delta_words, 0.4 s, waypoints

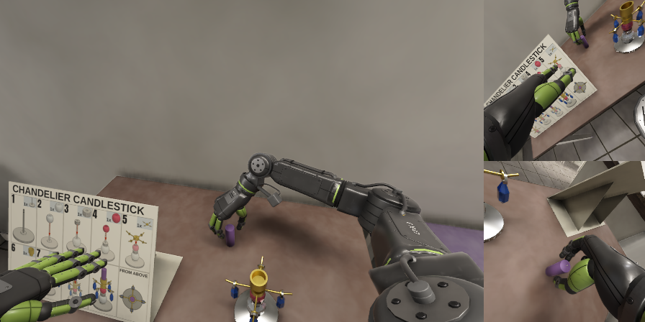R -34 556 438, 0 100 1, -92 0 -39, 41, tips 15 19 124, 24 74 126, 7 75 125, -10 40 66, -21 39 59. L -301 417 149, 0 100 1, -32 1 -95, 47, tips 69 -88 87, 34 -144 96, 6 -155 100, -23 -148 93, -49 -123 83. Base. Camera 624, 0 58 82, 100 0 0

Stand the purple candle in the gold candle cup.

R down 1 close 9t500505500i500494500m500495500r500500500l500500500 L right 0 tipaway 0 open 1t500500500i500498497m500498497r500500500l500500498 B500500500
